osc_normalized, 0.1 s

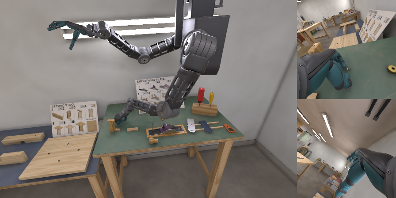R 720 127 648, 75 35 -57, 52 24 82, 96, tips 15 -12 123, 21 106 124, 4 106 125, -13 107 122. L 533 3 9, 13 -24 -96, -86 -51 2, 10, tips 18 -29 106, 18 -65 107, 7 -44 74, -10 -40 66. Base. Camera 188 849 680, 11 -87 -47, -99 -10 -5

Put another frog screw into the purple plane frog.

[0.000, 0.000, 0.000, 0.000, 0.000, 0.000, -1.00, 0.000, 0.000, 0.000, 0.000, 0.000, 0.000, 0.000, 0.000, 0.000, 0.000, 0.000, 0.000, 0.039, 0.013, -0.023, -0.004, -0.031, -0.095, 0.78, 0.000, 0.000, 0.000, 0.000, 0.000, 0.000, 0.000, 0.000, 0.000, 0.000, 0.000, 0.000, 0.000, 0.000, 0.000]
